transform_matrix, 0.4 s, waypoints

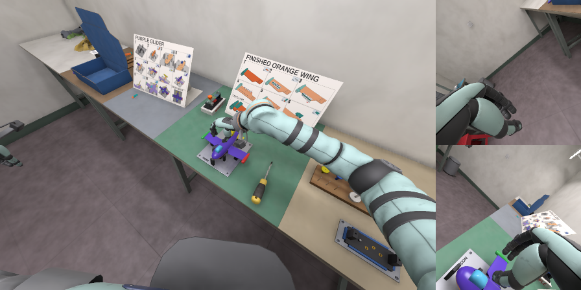R 502 56 940, 5 18 -98, 52 83 18, 29, tips 12 19 104, 18 60 105, 3 60 105. L 302 658 978, 0 0 -100, -18 -98 0, 12, tips 13 -27 105, 18 -52 106, 3 -52 106. Base. Head 7 46. Camera 127 12 1380, 61 8 -79, 12 -99 -1
right matrix: -0.852 0.521 0.051 0.502 0.521 0.835 0.179 0.056 0.050 0.179 -0.983 0.940; gripper: 0.029; thumb: 0.012 0.019 0.104; index: 0.018 0.060 0.105; middle: 0.003 0.060 0.105
left matrix: 0.984 -0.179 -0.001 0.302 -0.179 -0.984 0.001 0.658 -0.001 0.000 -1.000 0.978; gripper: 0.012; thumb: 0.013 -0.027 0.105; index: 0.018 -0.052 0.106; middle: 0.003 -0.052 0.106
base: 0.000 0.000 0.000
head: 0.118 0.804

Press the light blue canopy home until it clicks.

right matrix: -0.855 0.509 0.095 0.503 0.510 0.795 0.329 0.053 0.092 0.330 -0.940 0.915
left matrix: 0.984 -0.179 -0.002 0.302 -0.179 -0.984 0.002 0.658 -0.002 -0.001 -1.000 0.978; gripper: 0.013; thumb: 0.013 -0.027 0.104; index: 0.018 -0.053 0.105
